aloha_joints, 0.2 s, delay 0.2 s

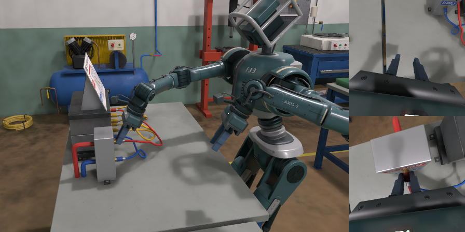R joints 84 -10 -81 45 55 -77 57, 643 72 993, 49 -1 -87, -2 -100 0, 16. L joints 108 98 -91 138 87 -75 27, 360 336 1071, 50 -13 -86, -24 -97 0, 36. Torso joints 409. Base. Camera 704 1190 1517, -22 -91 -36, -97 24 1
[1.880, 1.718, -1.582, 2.409, 1.524, -1.315, 0.472, 0.33, 1.474, -0.170, -1.409, 0.784, 0.951, -1.336, 0.996, 0.15, 0.409, 0.000, 0.000, 0.000]

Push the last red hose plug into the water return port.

[1.876, 1.709, -1.588, 2.398, 1.520, -1.310, 0.470, 0.33, 1.475, -0.207, -1.405, 0.680, 0.944, -1.278, 0.944, 0.07, 0.409, 0.000, 0.000, 0.000]
